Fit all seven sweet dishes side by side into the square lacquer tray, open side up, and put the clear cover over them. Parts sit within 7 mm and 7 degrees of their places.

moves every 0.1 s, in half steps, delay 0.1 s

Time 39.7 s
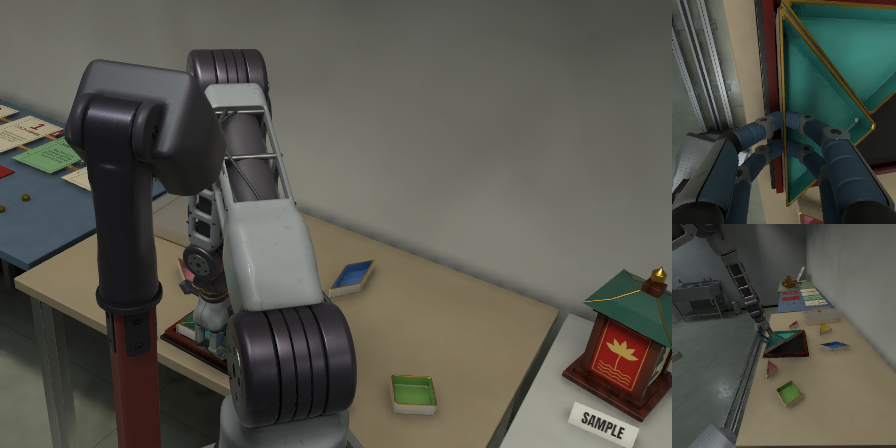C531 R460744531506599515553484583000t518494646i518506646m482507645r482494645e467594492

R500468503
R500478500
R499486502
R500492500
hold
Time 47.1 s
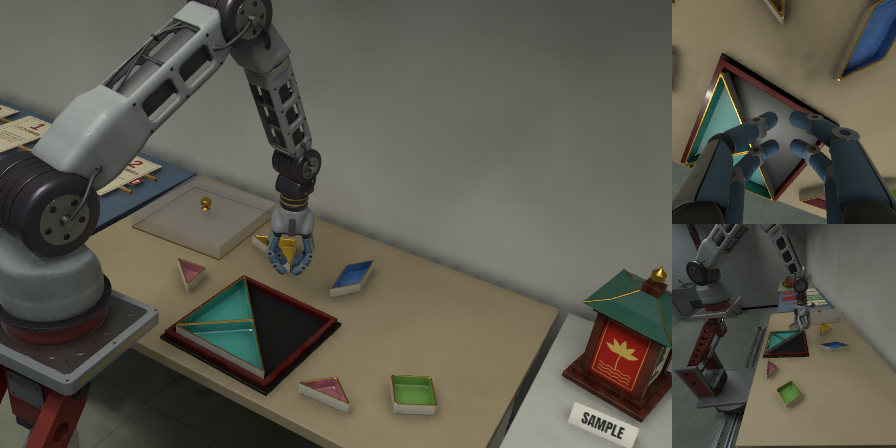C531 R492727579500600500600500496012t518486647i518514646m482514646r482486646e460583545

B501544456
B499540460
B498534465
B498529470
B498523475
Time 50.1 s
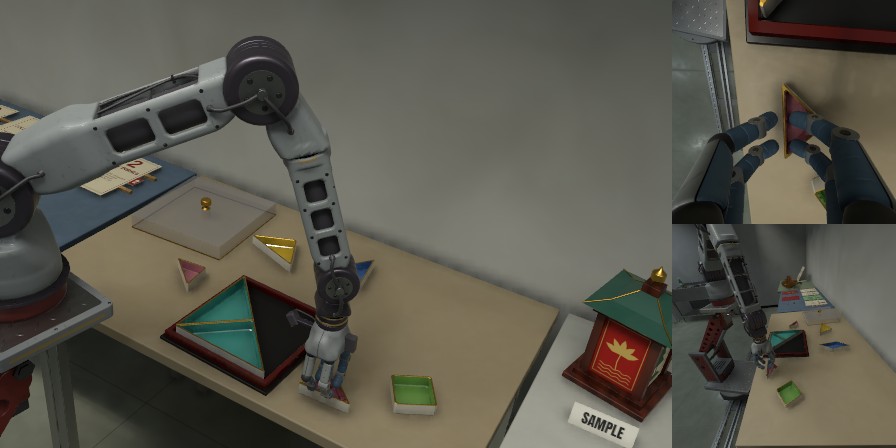C531 R514745508500600501545500589012t518486647i518514646m482514646r482486646e478595502

hold
R500508500500498500500
R503516500
R504524498
R503526500
R500522500
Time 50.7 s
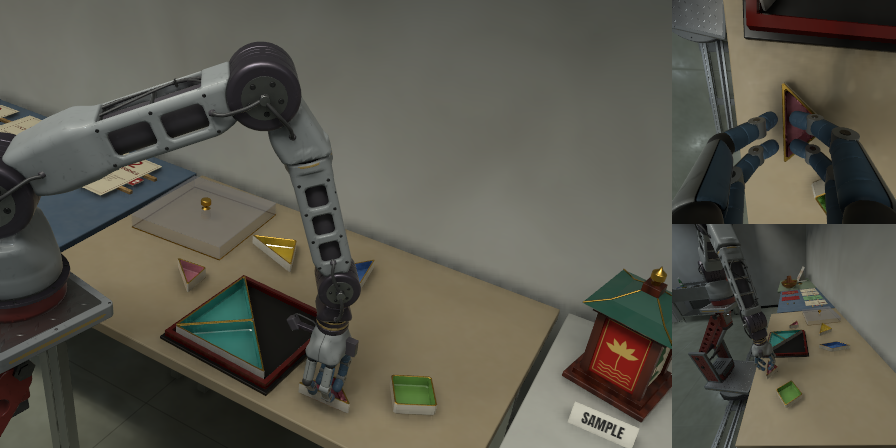C531 R514748508500600501545500590012t518486647i518514646m482514646r482486646e479599502

R500516500
hold
hold
hold
hold
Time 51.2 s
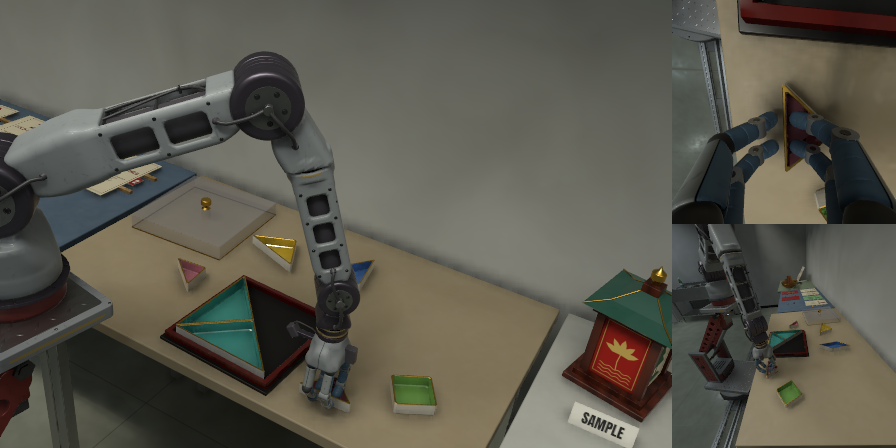C531 R514751508500600501545500590012t518486647i518514646m482514646r482486646e480601502

R500502500t500504500i500497500m500497500r500503500
Rt500505500i500496500m500496500r500505500
R500502500t500505500i500495500m500495500
Rt500505500i500495500m500495500r500505500
Rt500505500i500495500m500495500r500505500
Rt500501500i500499500m500495500r500505500
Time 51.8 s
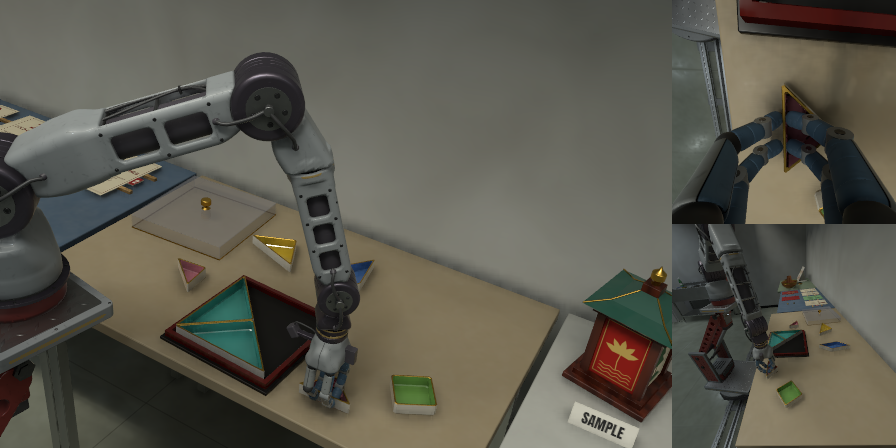C531 R514751508500600501545500590001t518492647i518509647m482509647r482491647e480601502

Rt500506497i500492496m500492496r500508496
Rt500517491i500476487m500477487r500523487
Rt500526483i500464475m500464475r500535475
R500496500t500528482i500461472m500462472r500538472
R500478500t500527482
R499456502r500537473
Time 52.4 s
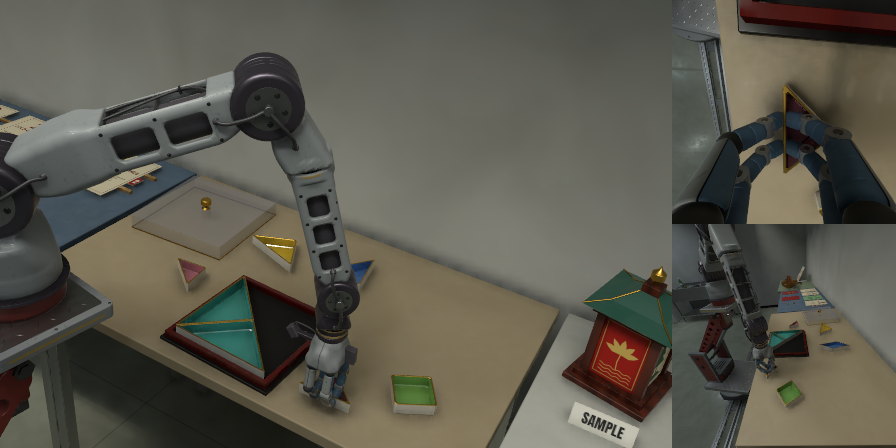C531 R514751508500600501545500590000t518495646i518508646m482507646r482494646e480600502

R495440507500496500500
R484436516500488500500
R461446541502460501500
R439464565502430501500
R426486580502408501500
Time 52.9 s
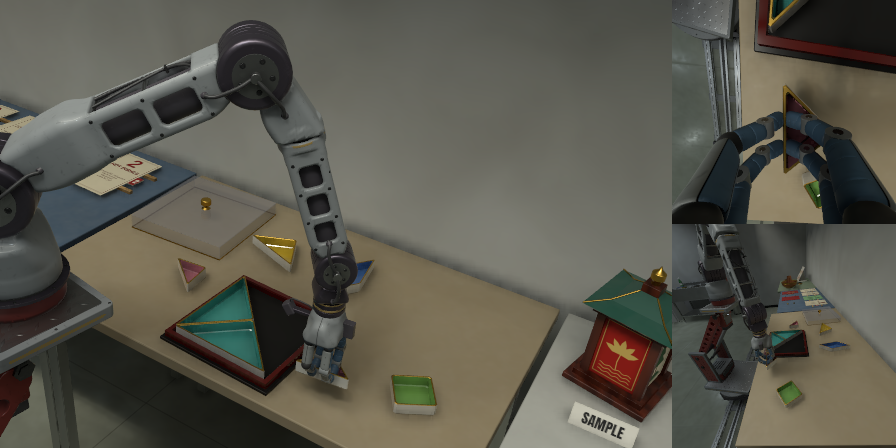C531 R507736516500600501519499598000t518495646i518508646m482507646r482494646e472587507

R425500579502398501500
R438512567502394501500
R455520549503394500500
R472520529503400500500
R485512514501414498500
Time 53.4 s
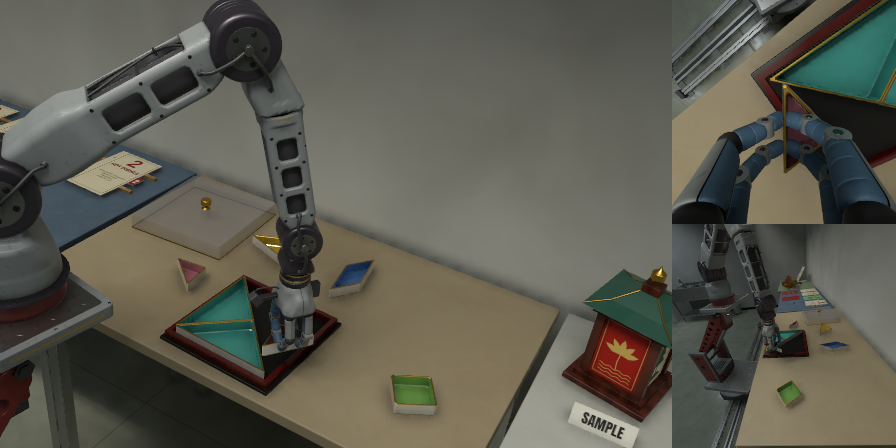C531 R493739531499600502433498575000t518495646i518508646m482507646r482494646e468586520

R494506505501444498500
R498504503502472501500
R500502500502490501500
hold
hold
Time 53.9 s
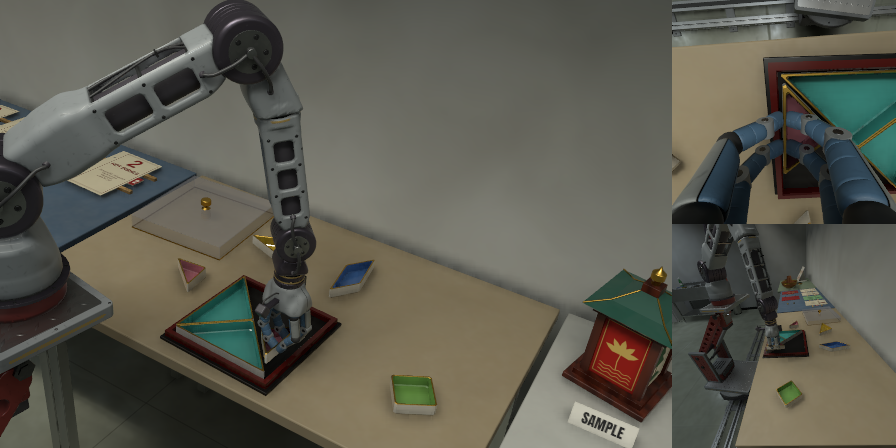C531 R492740532499600502416498554000t518495646i518508646m482507646r482494646e468587521

hold
R502502501496498502500
R503506500493494503500
R503514500
R501520498
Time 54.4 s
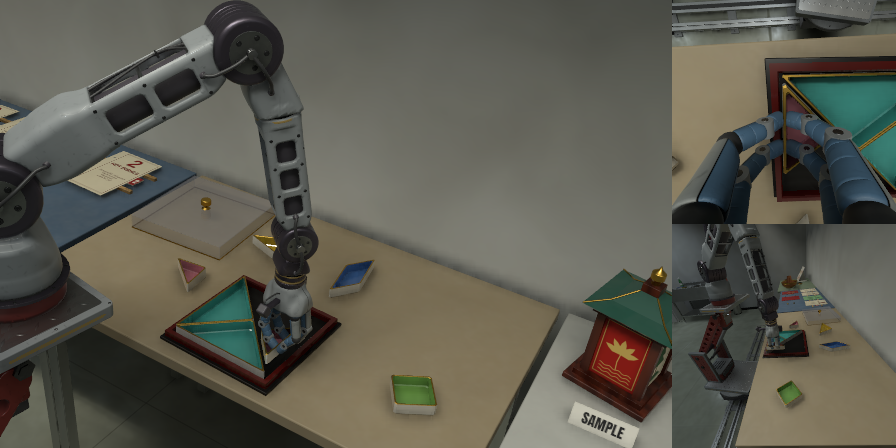C531 R492741532497600499414498552000t518495646i518508646m482507646r482494646e469589522

R500524500
R500526500
R500522497
R499516494
R499512492
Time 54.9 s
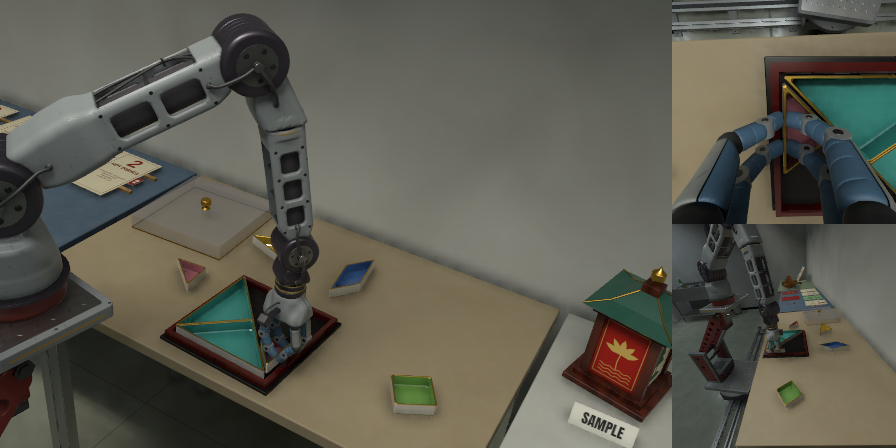C531 R492748531497600499414498552000t518495646i518508646m482507646r482494646e471594523

R500510493
R501506496
hold
hold
hold
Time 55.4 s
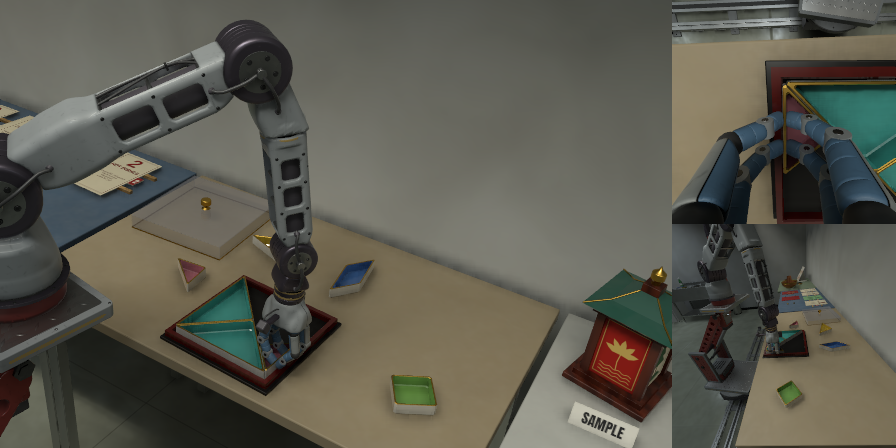C531 R492749530497600499414498552000t518495646i518508646m482507646r482494646e472595522

Rt500514493i500478489m500479489r500521489
Rt500499500i500499500m500499500r500501500
Ri500501500m500501500r500499500
hold
Rt500500499m500500499r500500499
Rt500499499i500500499r500499499
Rt500496500i500502499m500502499r500497500
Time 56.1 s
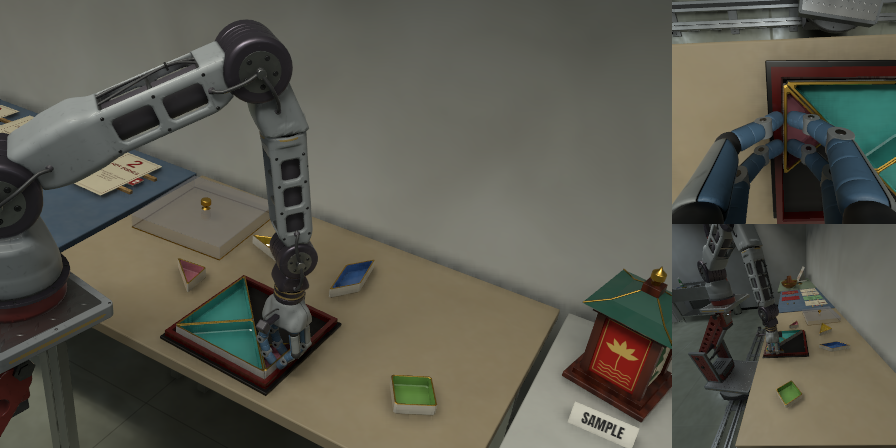C531 R492749530497600499414498552003t518492646i518511647m482510646r482492646e472595522

Rt500497500i500502499r500497500
hold
Rt500499500i500501500
R500490500t500498501i500500501m500501501r500498501
R500470500i500500501m500501501
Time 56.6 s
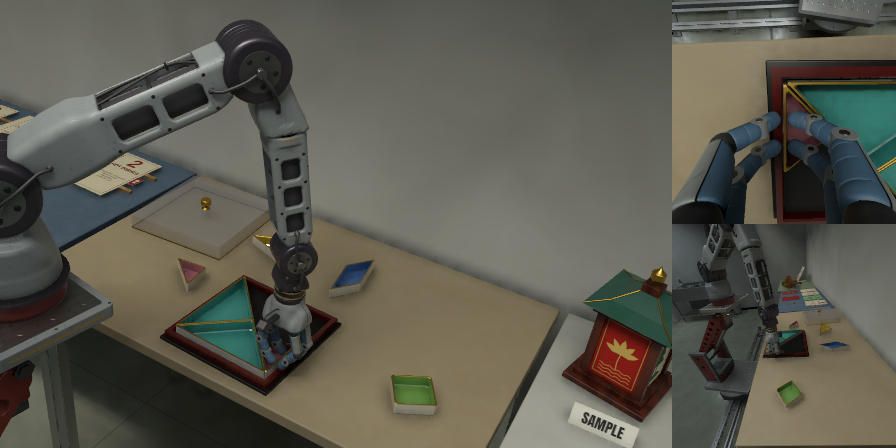C531 R492748530497600499414498552008t518489646i518513646m482512646r482489646e472594522

R515454493500502500500
R542452483500508500500
R574462472500518500500
R604472461500530500500
R623482455498540499500t500499500
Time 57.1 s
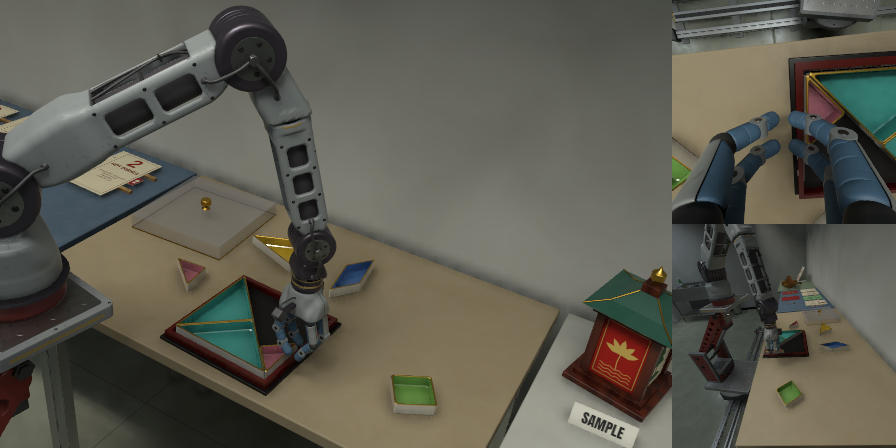C531 R506738525498600500421498562009t518488647i518513647m482513646r482488647e472589514

R630490452500546497500
R630498452500548497500
R629504449500550497500
R627512452500550497500
R623520455500550497500
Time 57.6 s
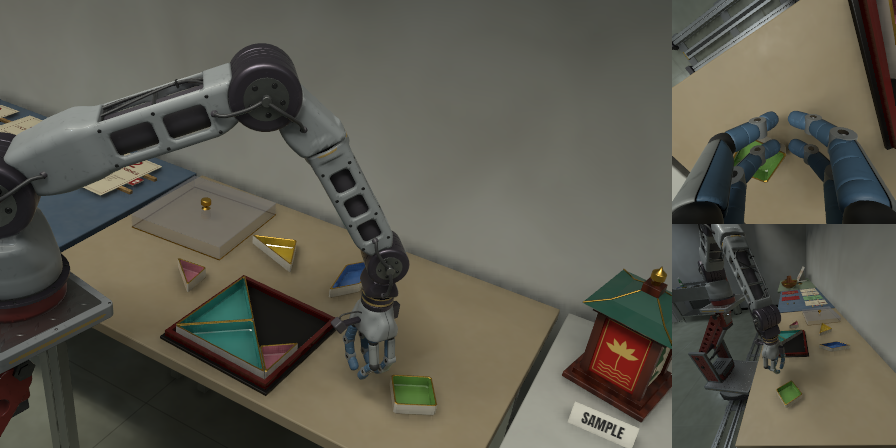C531 R539738512499600500454499589010t518487647i518513647m482513646r482488647e481603503

R607524460500550497500
R581526469500548497500
R553522481500542497500
R529518491501532498500
R513512495501522498500
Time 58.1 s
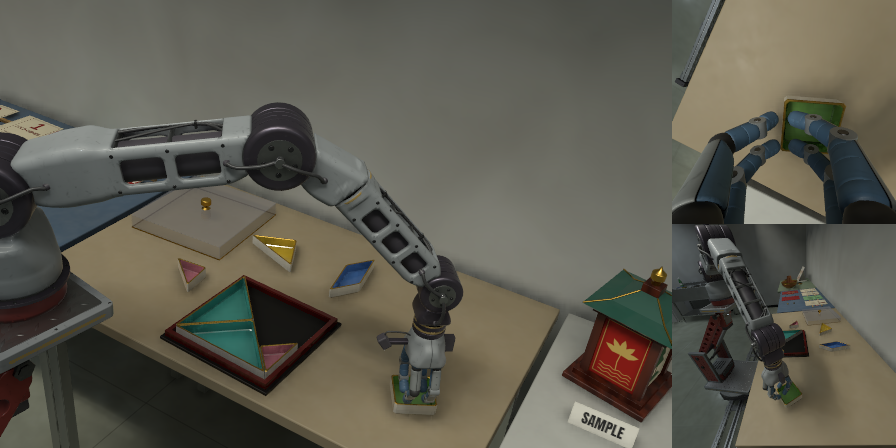C531 R558744505499600501494499600010t518487647i518513647m482513646r482488647e486620498

R507506497500512497500
hold
hold
hold
hold
R500510503t500499500i500502500m500502500r500498500
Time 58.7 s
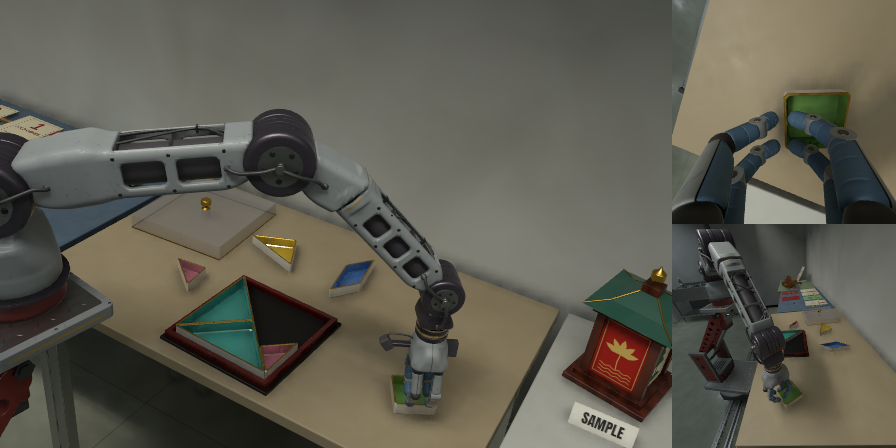C531 R559744504500600500497500600010t518487647i518513647m482513646r482488647e486621497

R500518503
R500526503
R500526503
R500524503
R500516500
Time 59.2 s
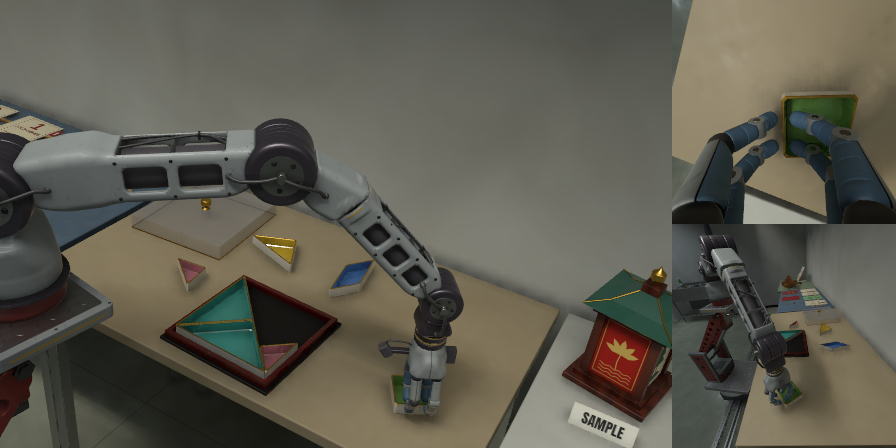C531 R559750505500600500497500600013t518486647i518514647m482515647r482486647e487626498

R500508500
R500502500
hold
hold
R500502500t500503500i500496500m500497500r500503500
Rt500505500i500495500m500495500r500505500
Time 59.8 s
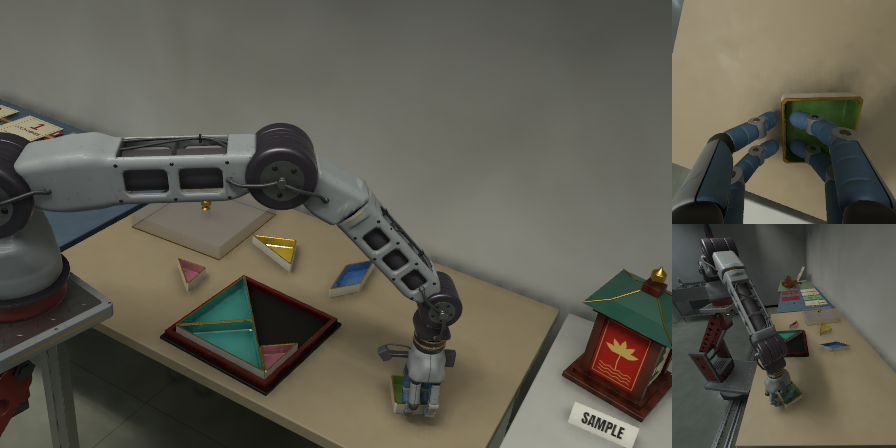C531 R559751505500600500497500600009t518488647i518513647m482513647r482487647e487627498

R500502500t500505500i500495500m500495500r500505500
Rt500505500i500495500m500495500r500505500
Rt500505500i500495500m500495500r500505500
Rt500500499i500499500m500495500r500505500
Rt500506497i500490496m500491496r500509496
Rt500517491i500475486m500476486r500524486
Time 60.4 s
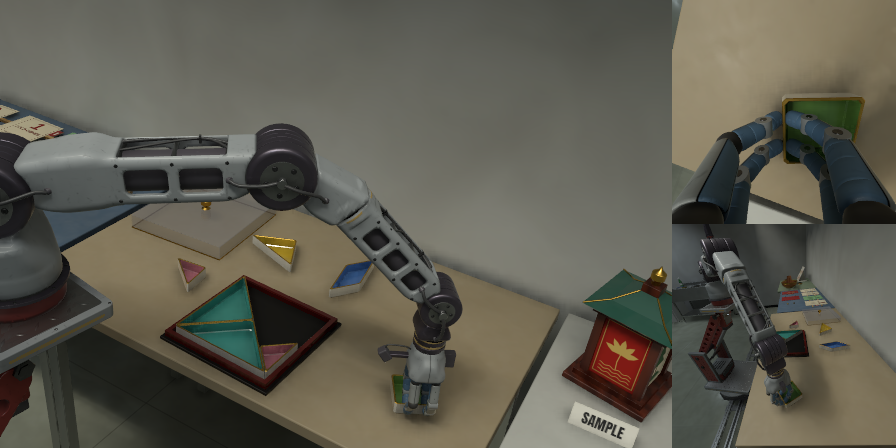C531 R559751505500600500497500600002t518492647i518509647m482508648r482492648e487627498

Rt500527484i500463474m500464474r500536474
R500496500t500528482i500461471m500462471r500538471
R500478500
R499456502m500463472
R494438505502500501500r500537473
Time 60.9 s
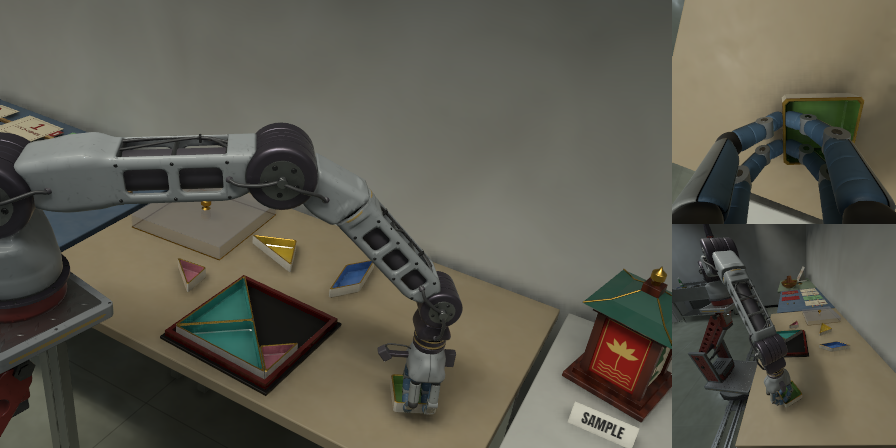C531 R559749505500600500497500600000t518494645i518507646m482507646r482494646e487624498

R482434514500496503500t500526483
R453440538499482504500
R423454563499464504500
R401468577499444504500
R396478581502430504500
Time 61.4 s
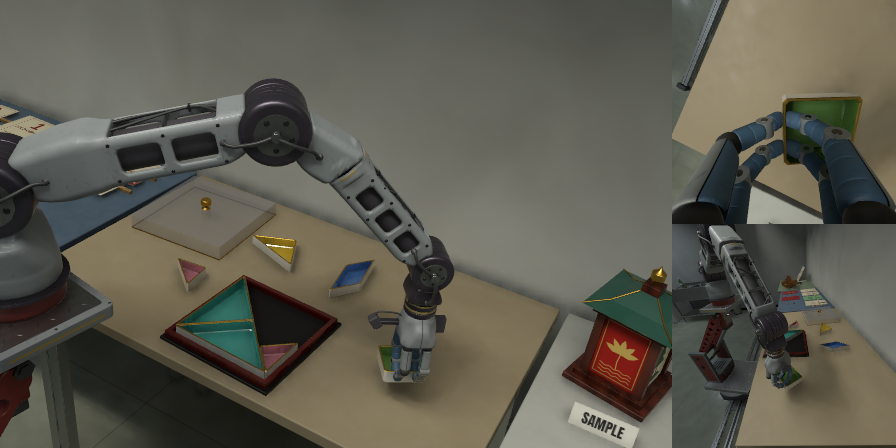C531 R547735515498600500480500598000t518494645i518507646m482507646r482494646e481604505

R394488584502420504500
R391494585502418504500
R391502585503418502500
R392506583503418502500
R396514581503418502500
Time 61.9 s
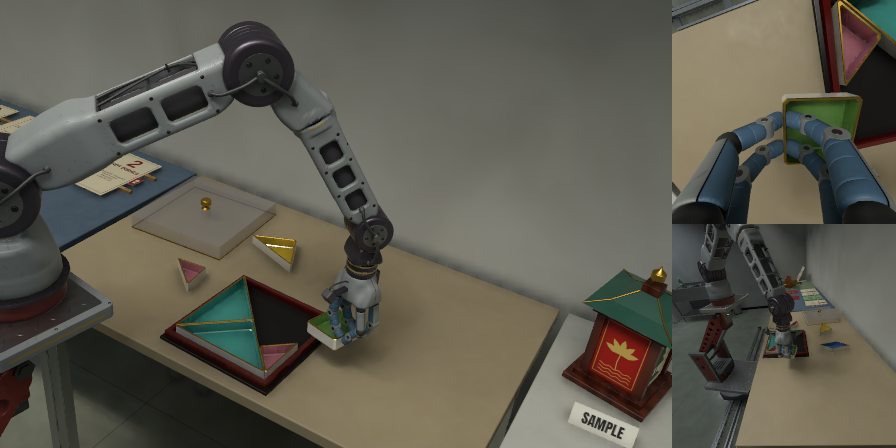C531 R519733536497600499420498561000t518494645i518507646m482507646r482494646e471591521

R403520578503418502500
R422526562503420502500
R444526544503424502500
R468520524503440502500
R484512513503456502500
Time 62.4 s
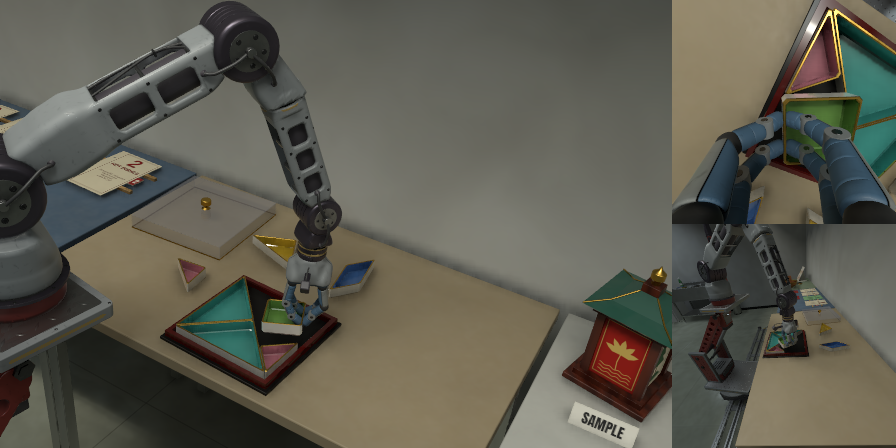C531 R499739553496600499401496490000t518494645i518507646m482507646r482494646e465592534

R495506504502474501500
R499504502
R500502500502498501500
hold
R500498500500500500500
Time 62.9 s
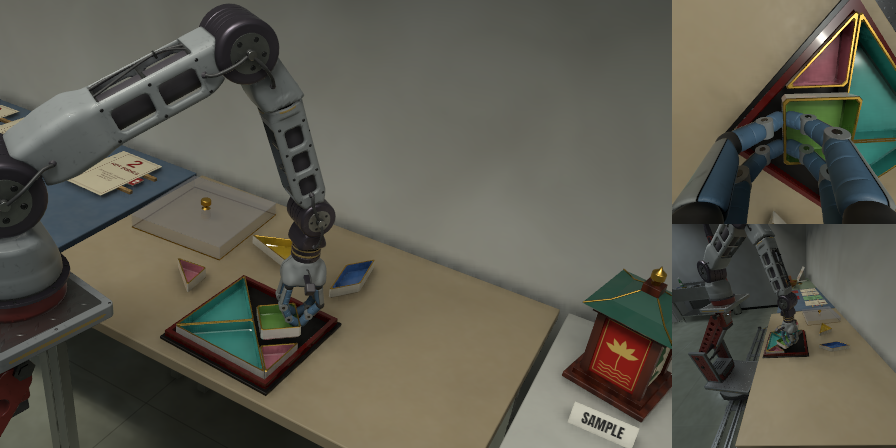C531 R498740553496600500402496478000t518494645i518507646m482507646r482494646e465592534

hold
hold
hold
R500504500498498503500
R499508502498498506500
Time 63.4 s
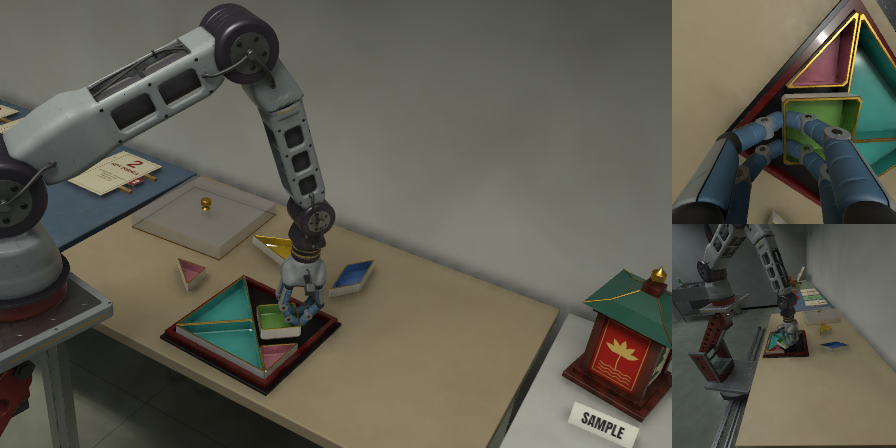C531 R498740554495600499403495478000t518494645i518507646m482507646r482494646e465593534

R499514502
R500518500
R500524500
R500526500
R500526497
